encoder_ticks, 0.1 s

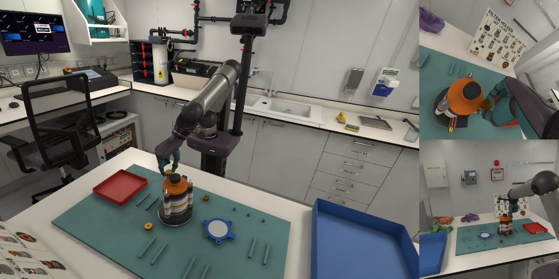R joints -60 28 -57 93 3 40 35, 585 96 184, -1 0 -100, 90 -43 -1, 10, tips 15 30 124, 15 65 125, 6 45 63, -10 43 56, -22 42 51. Torso joints 696. Base. Camera 1087 473 661, -81 -35 -47, -43 90 6
1369,2371,1394,3110,2086,2502,2450,10,15,30,124,15,65,125,6,45,63,-10,43,56,-22,42,51,696,0,0,2048

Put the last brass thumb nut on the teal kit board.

1437,2314,1475,3133,2107,2451,2300,0,16,41,121,16,54,122,6,45,63,-10,43,56,-22,42,51,696,0,0,2048
